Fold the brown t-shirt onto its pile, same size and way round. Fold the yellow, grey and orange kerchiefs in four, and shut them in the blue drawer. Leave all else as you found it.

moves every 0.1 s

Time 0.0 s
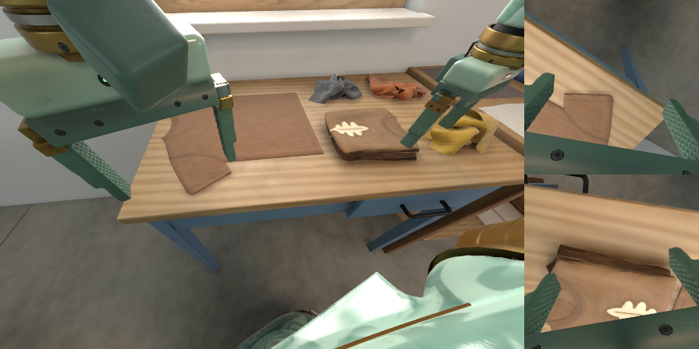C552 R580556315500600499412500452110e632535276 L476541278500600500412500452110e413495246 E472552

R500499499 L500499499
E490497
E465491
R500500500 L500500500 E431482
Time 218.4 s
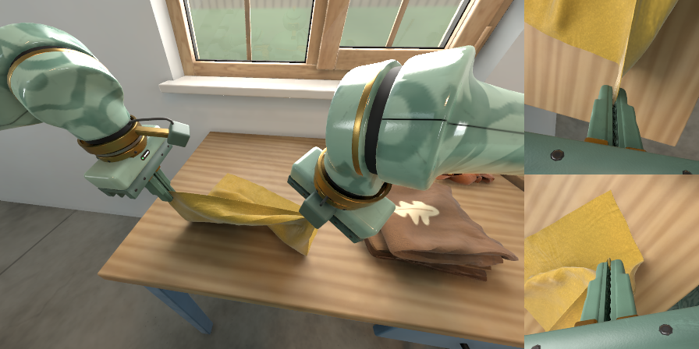C540 R524566293500595533566525429002e594527278 L453567303507598517486518403002e381525274 E509540

R497514478494499500500 L496514478494500501500
R498511483495500500500 L497510483495500501500
R498507488497500500500e498506502 L498507488
R499503493498500500500 L499504493498500500500
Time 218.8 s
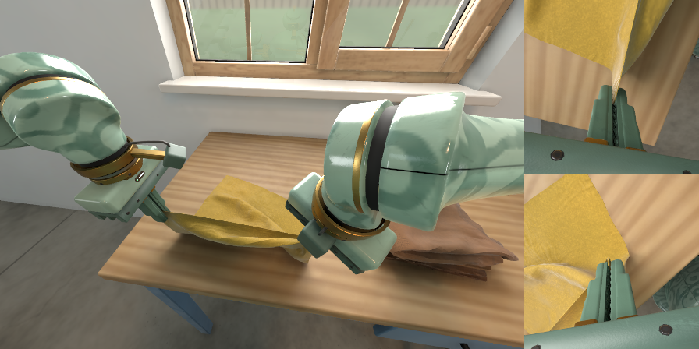C540 R523571285499597526566520427002e593529278 L452572296506599511485512402002e380527273 E509540

hold
hold
hold
R500497499499501500500 L500496501499501501500
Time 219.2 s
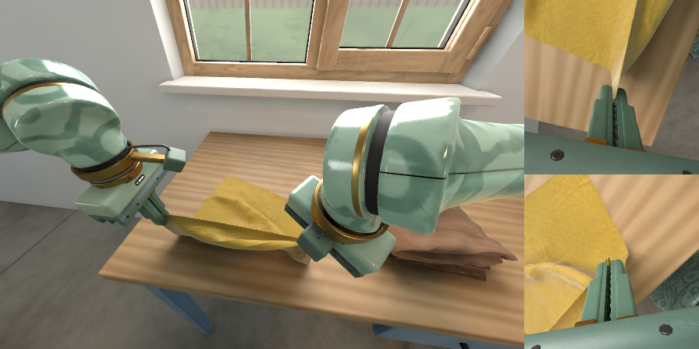C540 R523572285499597525566519427002e593529279 L452573296506599510486511402002e380528273 E509540

R500494499498503499500 L501493503499502501500
R500491499497504499500 L502489506499503501500
R500489499496505498500 L502487508498504502500
R500487499495507498500 L502485511498504502500
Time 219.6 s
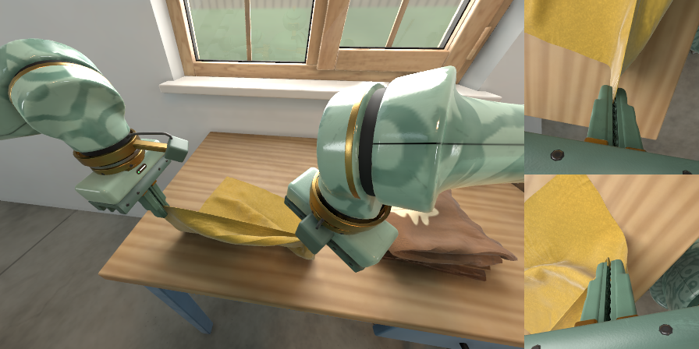C540 R522568285502598521562516423002e592525278 L453569298505600507481508402002e382525275 E509540

R501487499494508498500 L503485512498505503500
R501488499495508498500 L504486514497506503500
R501489499496508499500 L505488515497506502500
R501490500497507500500 L506490516497506502500
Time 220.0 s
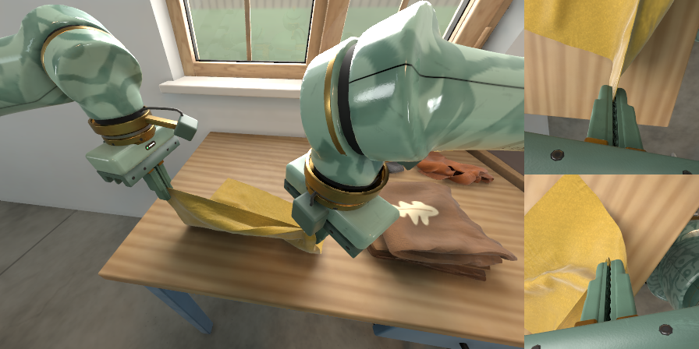C540 R523564285506599514553508416002e590518277 L454563304502600503474503404002e387521279 E509540

R501491501498507501500 L507491517497507502500
R502492502498507502500 L508492518496507502500
R502493503498507502500 L508493518496506502500
R503496504498506502500 L508495518497505502500
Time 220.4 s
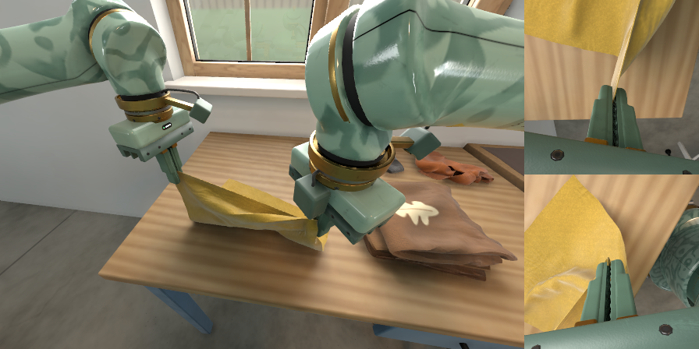C540 R523560286505599510544507411002e591515276 L457560312499600497465497406002e394517284 E509540

R503499504499504501500 L508498518497505502500
R504501507498503501500 L508501517496504502500
R505503510498502501500 L508504517496503502500
R507506513497502502500 L509506517496502502500
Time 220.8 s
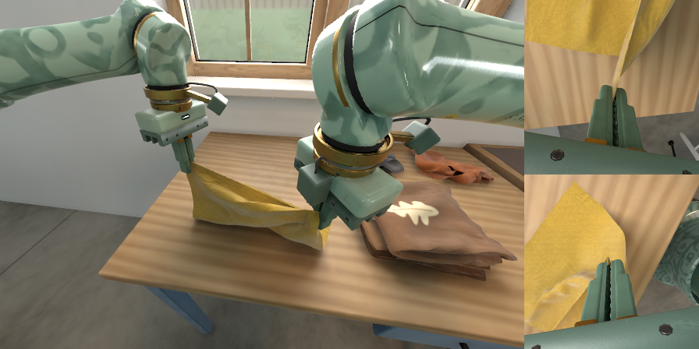C540 R525561289503600507540505408002e593517275 L460561320496600491460490409002e402515288 E509540

R508508515498502502500 L510508517496502502500
R508509516498502501500 L510509516496502502500
R508509516498502501500e504517503 L509510516496501502500
R508510516497502501500e504518503 L508511515496501502500
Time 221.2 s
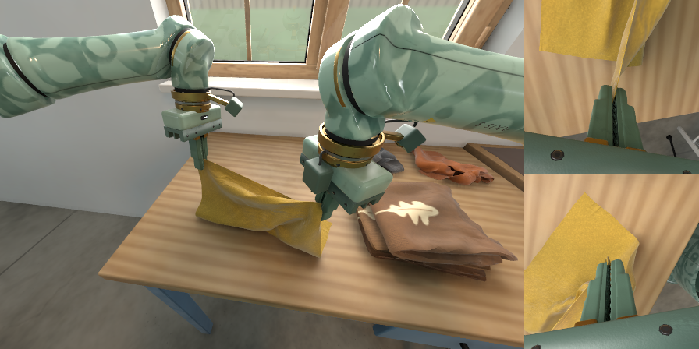C540 R528564295502600504538503407002e595523276 L464564326493599486458484411002e411515293 E509540

R508511516497502502500e504517502 L508512514496502502500
R507511514498501502500e503514501 L508511513496502502500
R507512512498501501500 L508511512496501502500
R507513512497500501500 L507513512496500502500
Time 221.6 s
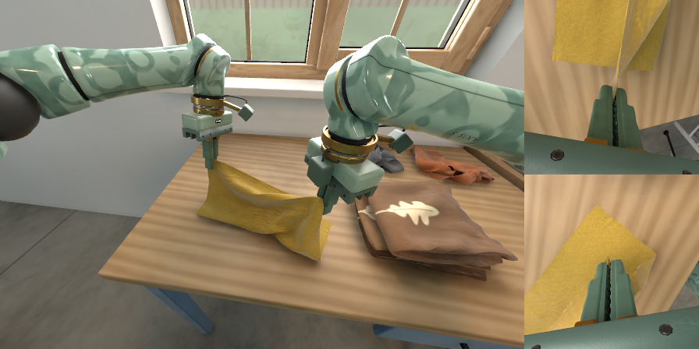C540 R532570302499600499535499406002e597529277 L467569333489597478457476413002e420517297 E509540

R506514512497500502500 L507515512496500502500
R505515511497500502500 L507515511497500502500
R505515510497500501500 L506515510497500502500
R505515509498500501500 L505515509497500502500
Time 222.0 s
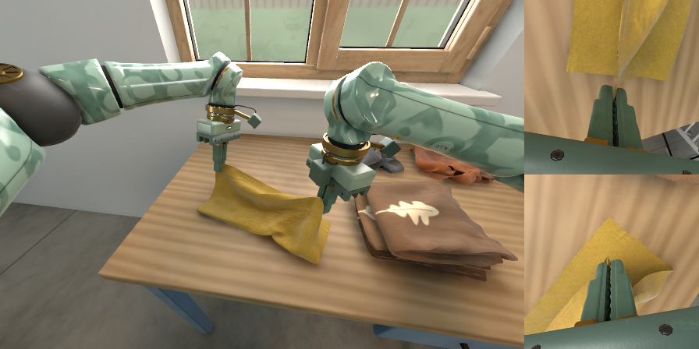C540 R534576307497600494536495407002e597535277 L470576338486595473458470415002e429520300 E509540

R504513508498500501500 L504515507497500501500
R503510505 L504511505498500501500
R502507503499500501500 L502507503499500501500
hold
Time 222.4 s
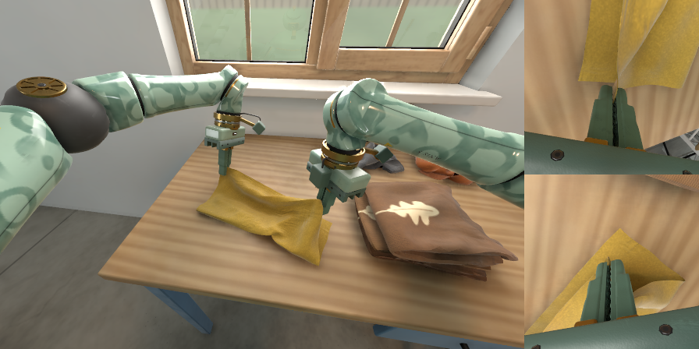C540 R535581309496600492536494407002e597539277 L472581340485594470458466416002e435524301 E509540

hold
hold
hold
hold
R500501499500501500500 L501501499498501501500
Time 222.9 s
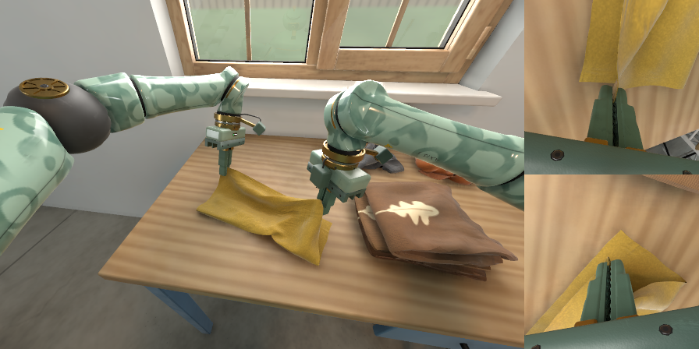C540 R536581310495600491536494407002e598540277 L472581341485594470458466416002e435524301 E509540

R500503498501502499500 L501502500497501501500
R501505497502502499500 L502504500496501502500
R500507495502503499500 L501506500495502503500
R500508495503503498500 L502508499493502504500
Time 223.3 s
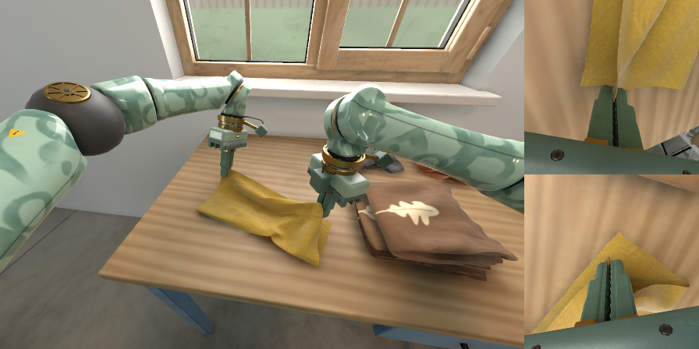C540 R536584309496600494533495406002e599541277 L472583341481592465458460419002e441525302 E509540

R500509494503503498500 L503508500493502504500
R500509495503504498500 L503507500494502503500
R501508495503504498500 L503505500495503503500
R500505496 L502504499496502503500
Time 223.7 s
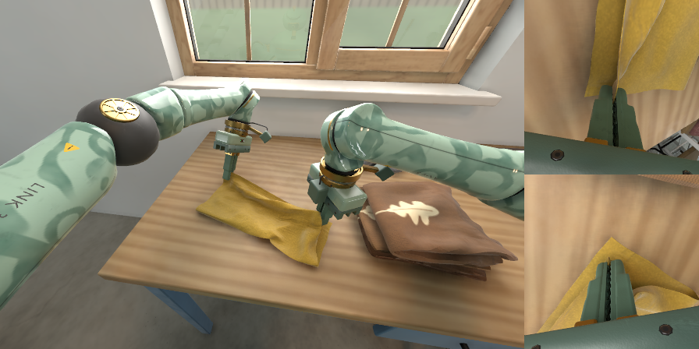C540 R536587307499600499528499404002e599543276 L473586341476587457458450424002e452530302 E509540

R500503497502501499500 L502502499497501502500
R500502498501501500500
hold
hold
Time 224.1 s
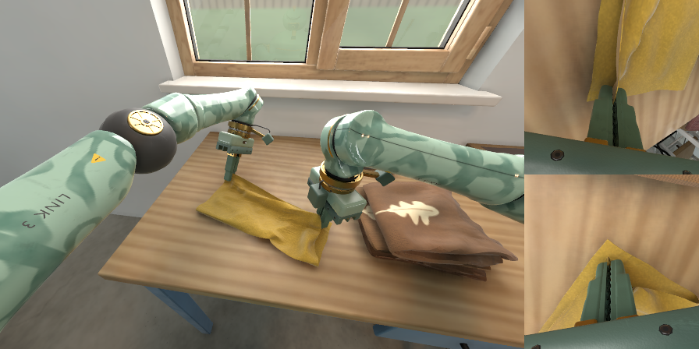C540 R536589306500600500527500404002e600543276 L474587341474585454458448426002e457532301 E509540

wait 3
R500500499
hold
R500501500 L500500499
hold
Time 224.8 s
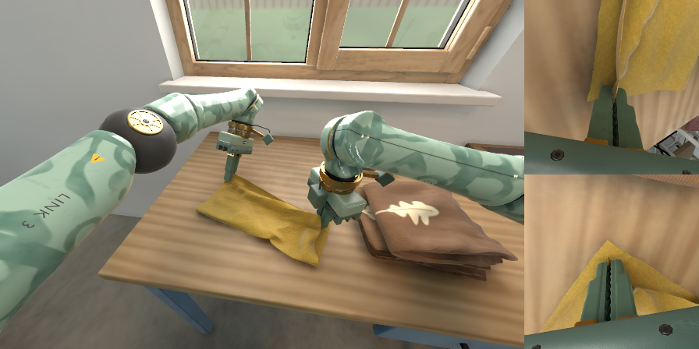C540 R536589306500600500526500404002e600544276 L474587341474585455458448426002e457532301 E509540

hold
R500500499
hold
R500501499
hold
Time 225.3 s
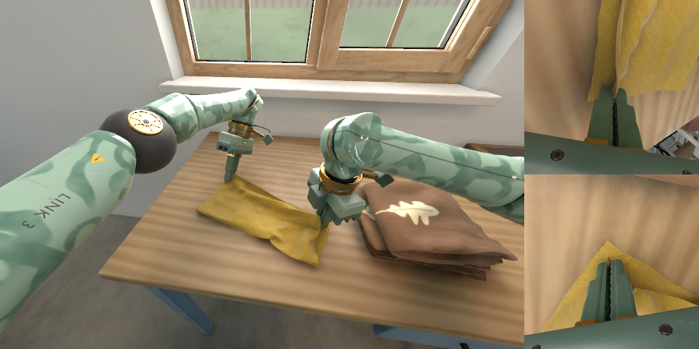C540 R536590306500600500526500404002e600544276 L474587341474585454458448426002e457532301 E509540

hold
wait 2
R500500499500500500517
hold
hold
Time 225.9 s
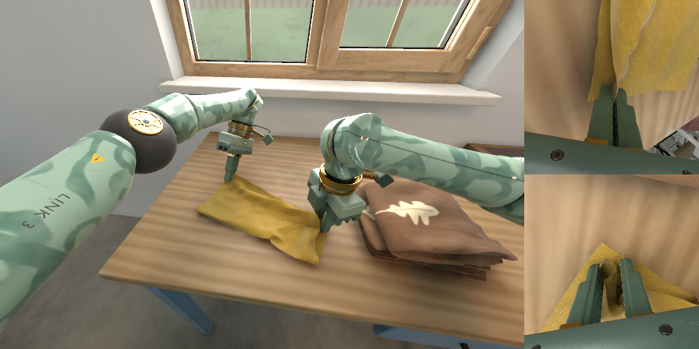C540 R536590306500600500527500404019e600544276 L474587341474585454458448426002e457532301 E509540

hold
R500499500500500499513
hold
R499500499
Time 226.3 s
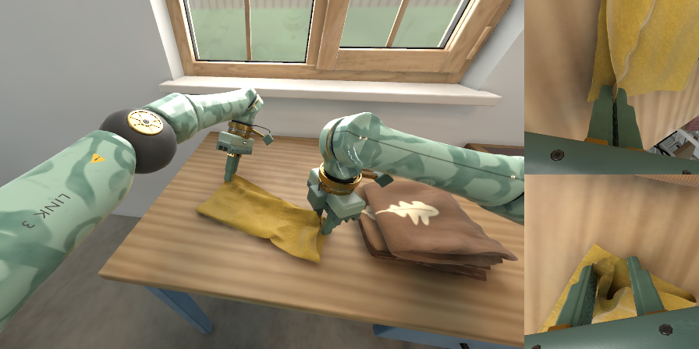C540 R536590306500600500527500404032e600544276 L474587341474585455458448426002e457532301 E509540

R500501499
R500501499500500501513
hold
R500500500500500500500
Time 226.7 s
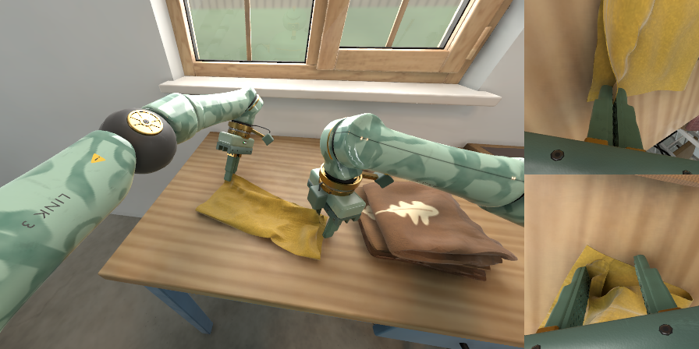C540 R536590306500600500526500404045e600544276 L474587341474585455458448426002e457532301 E509540

hold
hold
hold
L499499500500500500514
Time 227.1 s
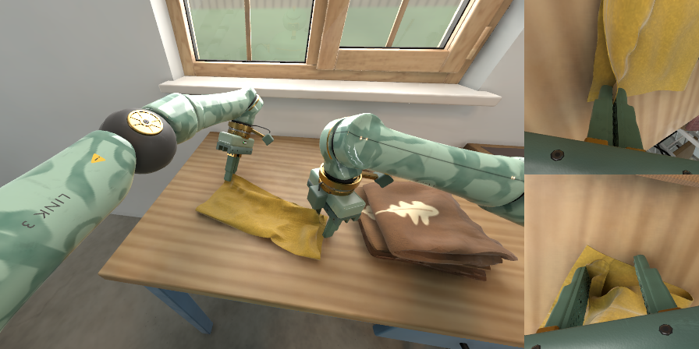C540 R536590306500600500527500404045e600544276 L474587341474585455458448426004e457532301 E509540

hold
hold
hold
R500499499 L501499500
R500495499 L503497502501500499500
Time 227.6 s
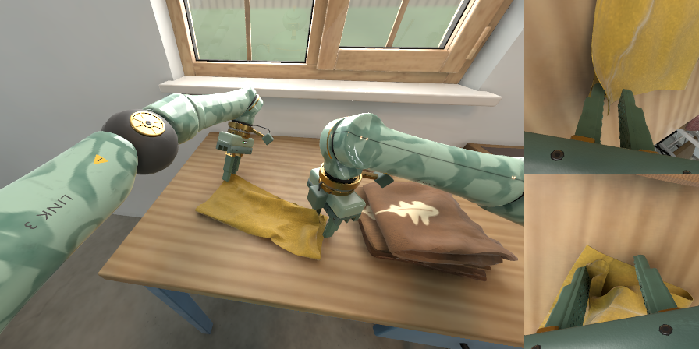C540 R536590306500600500527500404045e600544276 L474587342474585455458448426016e457533301 E509540

R500491499 L504494505502500498500
R500487499 L504492508504500498500
R500486499 L504492510506500497500
R500486499 L503491511510500495500
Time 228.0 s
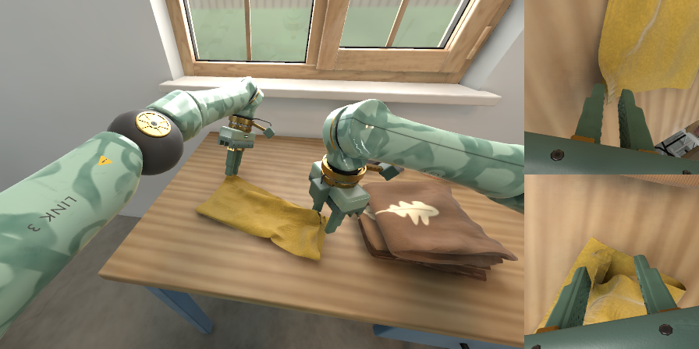C540 R536585306500600500527500404045e600540276 L475585345477588459456453423016e459532301 E509540

R500488499 L502489511512500493500
R500489499 L502488510513500492500
R501490500 L503489508513500492500
R502489500500501499500 L502488506512500493500
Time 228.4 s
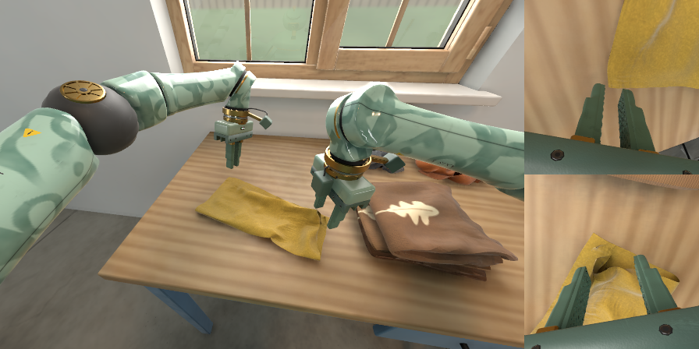C540 R536581306500600500526500404045e600537276 L476580349486596476452472417016e445524302 E509540

R501487499500502499500 L499488504510500494508
R502486498500503500500 L495487502507500495500
R503484498500504500500 L491487501506500496513
R504483497500505500500 L487487500505500497500
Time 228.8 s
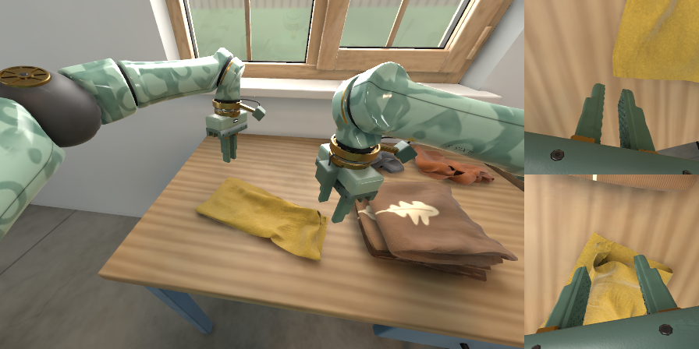C540 R537575306500600500522500403045e600532275 L475575350493599488450486414016e434521301 E509540

R504483496500505500496 L484487499505500497518
R504482496500505500500 L480487498505500497500
R505482496500504500500 L479488497505500497505
R505483497500504500500 L479489496505500497500
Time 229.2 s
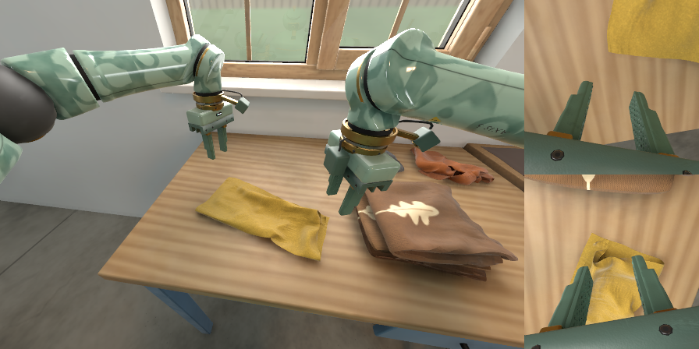C540 R539568305500600500516500401041e602525273 L467570350498600496450495414039e422518298 E509540

R504486497500503499500 L483491496504500498500
R503489497500502499500 L487492497
R502493498 L491495498501500499500
R501496499500501500500
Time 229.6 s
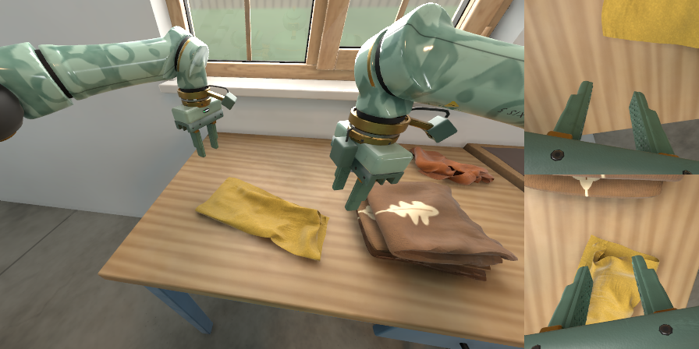C540 R541563304500600500512500401041e602521271 L461568349500600500450500413039e414517295 E509540

hold
hold
hold
R499501500500502500500
R497502500500505500500
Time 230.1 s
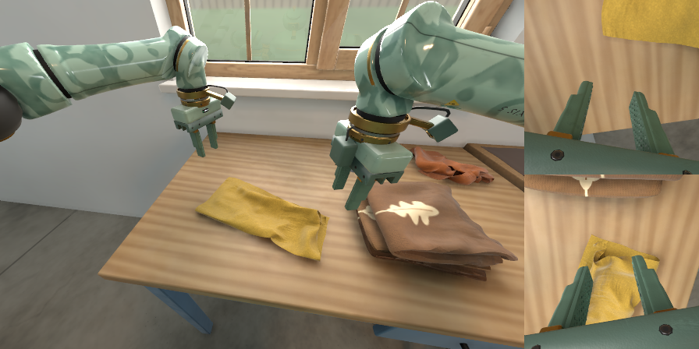C540 R540563304500600500511500401041e602521271 L461568349500600500450500413039e414517295 E509540

R496503500500508500500
R495504501500510500500e497503503
R494507501501512501500
R493509501501514500500
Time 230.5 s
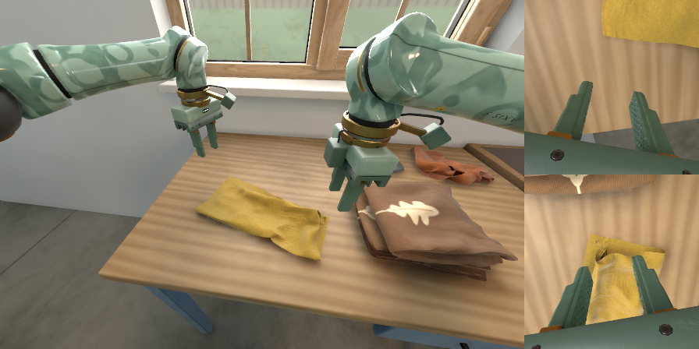C540 R538565304500600500497500400041e601522272 L461568349500600500450500413039e414517295 E509540

R493510501500515500500
R493511501500516500500
R495513501500516500500
R496513501501515500500
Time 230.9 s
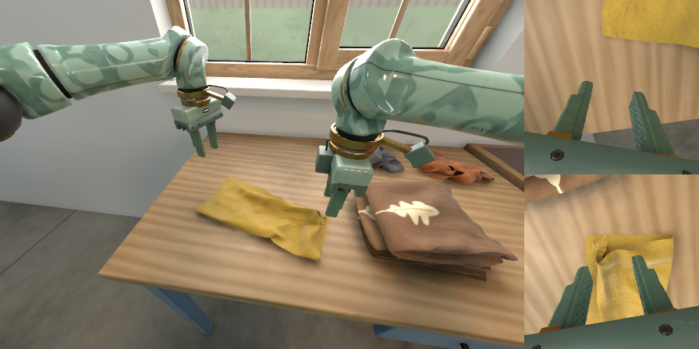C540 R536570305500600500474500403041e599522274 L461568349500600500450500413039e414517295 E509540

R496514500501515501500
R496514500500515501497
R498515500500515500500
R498516500500514500500
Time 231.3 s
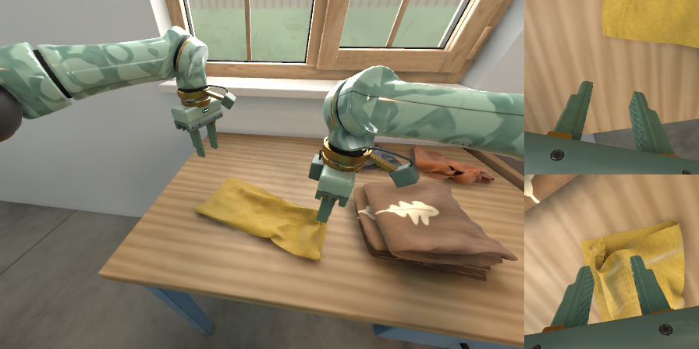C540 R534576306500600500456500410038e598524275 L461568349500600500450500413039e414517295 E509540

R499517499500511500500
R499517499500507500500
R500517499
R500517499
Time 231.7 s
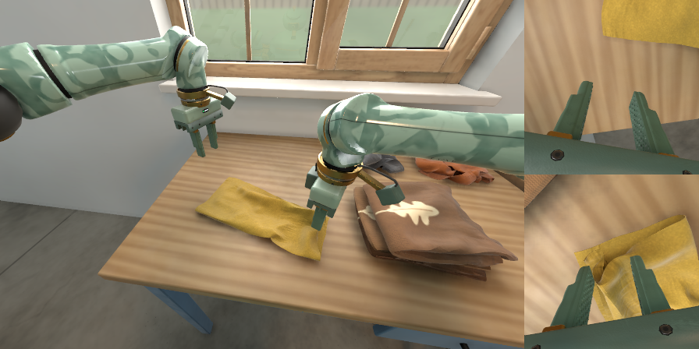C540 R534583306500600500444500417038e598527275 L461568349500600500450500413039e414517295 E509540

R500513500
R500509500
hold
hold
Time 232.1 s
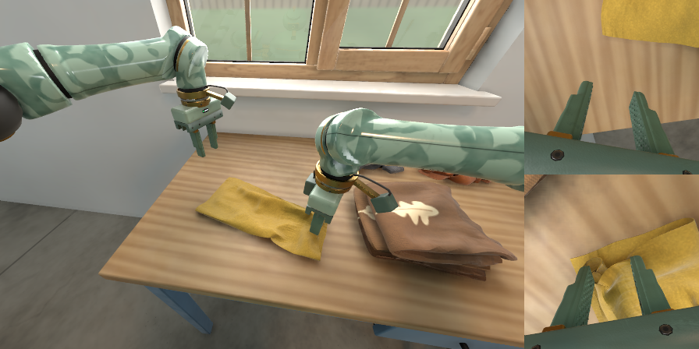C540 R534588306500600500444500417038e599530276 L461568349500600500450500413039e414517295 E509540

R501503500
hold
R501503499
R500501499501500500500
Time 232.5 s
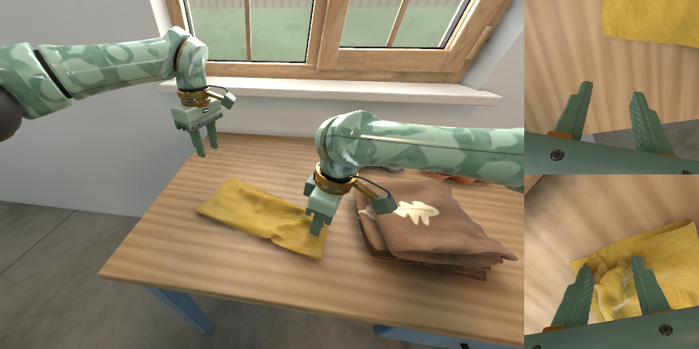C540 R534589305500600500444500417038e599530276 L461568349500600500450500413039e414517295 E509540

hold
R500499500
hold
R500501499
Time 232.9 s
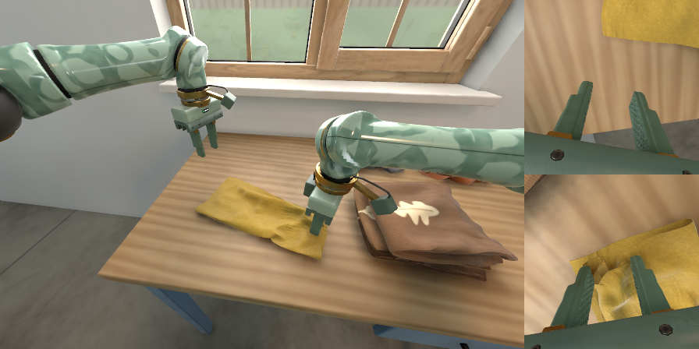C540 R534589306500600500444500417038e599531276 L461568349500600500450500413039e414517295 E509540

R500501499
R500501499
R500501499
R500501499
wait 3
R500501499
hold
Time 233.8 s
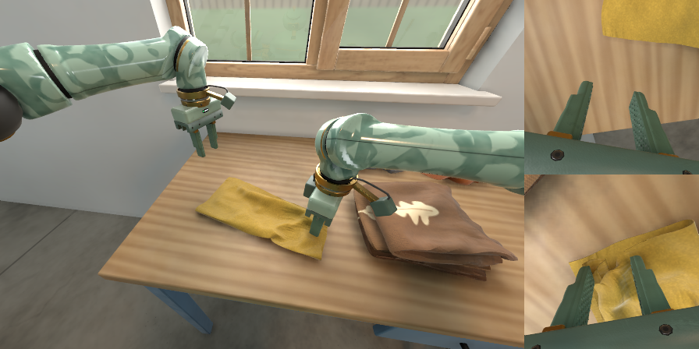C540 R534589306500600501444501417038e599531276 L461568349500600500450500413039e414517295 E509540

R500501499499500500508
R499501498
R498501496500500500507
R497500495
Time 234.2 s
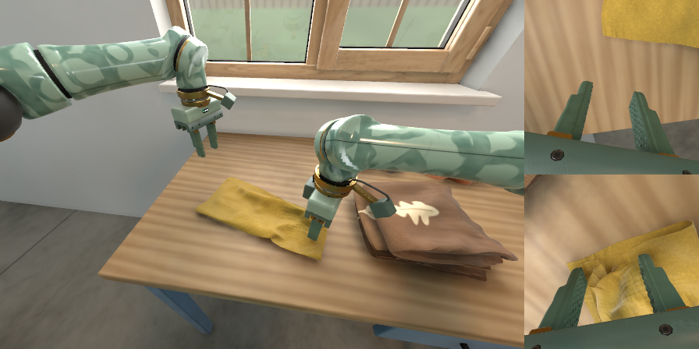C540 R534589305500600500444500417053e599531276 L461568349500600500450500413039e414517295 E509540

R497500495500500500508
R497500495
R497500496500500500508
R497501496
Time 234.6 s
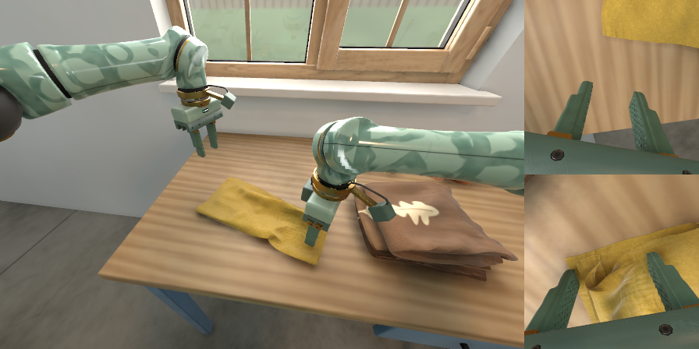C540 R532590303500600500444500417069e598531276 L461568349500600500450500413039e414517295 E509540

R497501495500500500508
R497500495
R497501495500500500507
R498501496
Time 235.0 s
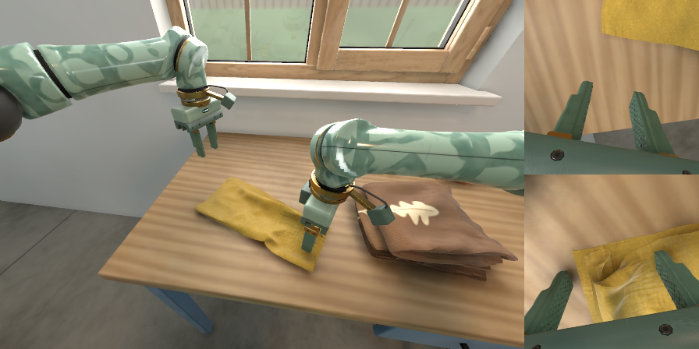C540 R531590301500600500444500417084e598530276 L461568349500600500450500413039e414517295 E509540

R498500496500500500508
R498501496
R497501495501500500508
R497500495
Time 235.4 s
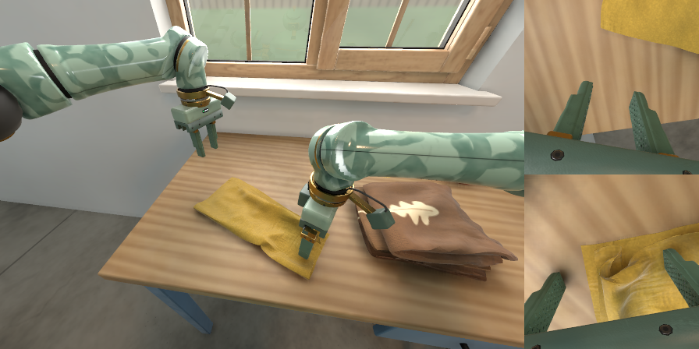C540 R530590300500600500444500417100e597530276 L461568349500600500450500413039e414517295 E509540

R498500496
hold
R500501499
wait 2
R500496499
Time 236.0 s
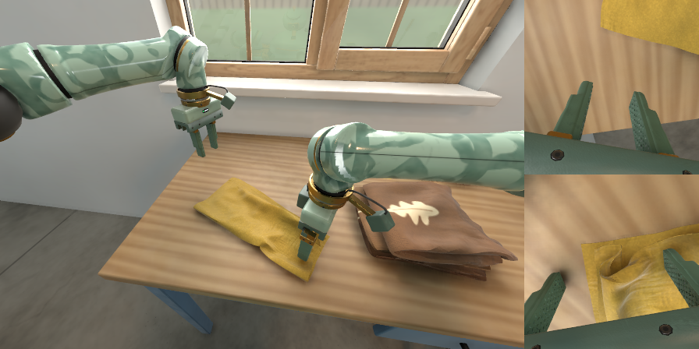C540 R530590299499600500444500417100e597530276 L461568349500600500450500413039e414517295 E509540

R500493499
R500488500500501499500
R501483500500501499491
R501479500
